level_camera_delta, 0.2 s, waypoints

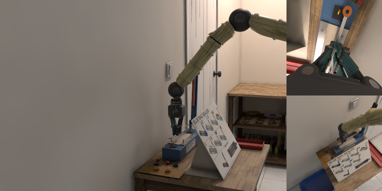R 165 571 1845, 0 100 0, -90 0 44, 7. Base. Camera 691, -1 19 98, 100 3 0

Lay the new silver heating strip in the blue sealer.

R503501498500500500493 B500500500
